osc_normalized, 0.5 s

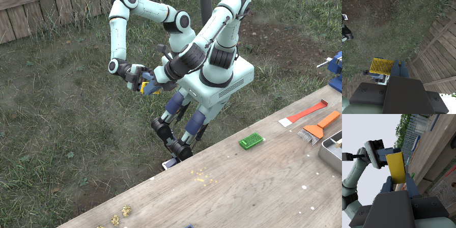R 316 246 135, -16 98 14, 44 19 -87, 36. L 364 290 170, 44 -51 -74, 88 8 47, 5. Camera 838 1157 967, -40 -61 -68, -83 55 -1

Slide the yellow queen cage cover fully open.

[0.000, 0.000, 0.000, 0.000, 0.000, 0.000, 0.30, 0.173, 0.015, 0.094, -0.004, 0.004, 0.012, 0.88]
